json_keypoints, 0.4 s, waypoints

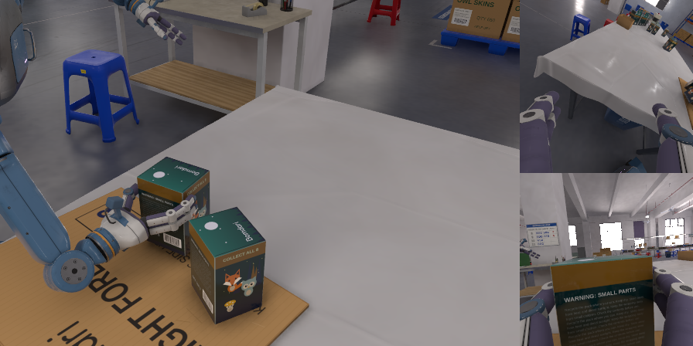R 519 -541 146, 76 63 19, 64 -76 -4, 106, tips 0 -65 146, 12 58 147, -12 58 147. L 589 288 223, 67 -53 -53, -42 -85 31, 126, tips 0 75 145, 12 -74 147, -12 -74 147. Camera 502 -1332 675, 21 83 -52, 97 -22 4
{"right": {"points": [428.5, -615.9, 123.7, 478.8, -492.5, 148.3, 559.7, -588.8, 143.8], "thumb": [0.0, -64.8, 146.2], "index": [11.5, 58.0, 147.1], "middle": [-11.5, 58.2, 146.7]}, "left": {"points": [509.4, 350.6, 286.4, 558.5, 225.5, 245.7, 620.4, 349.8, 200.2], "thumb": [0.0, 75.1, 145.4], "index": [11.5, -74.1, 146.5], "middle": [-11.5, -74.1, 146.5]}}

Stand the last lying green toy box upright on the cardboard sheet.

{"right": {"points": [391.3, -645.1, 112.6, 446.9, -527.7, 137.3, 517.9, -613.1, 133.8], "thumb": [0.0, -54.0, 148.3], "index": [11.5, 49.4, 148.1], "middle": [-11.5, 50.2, 147.8]}, "left": {"points": [509.5, 350.7, 286.4, 558.6, 225.6, 245.6, 620.4, 350.0, 200.2]}}
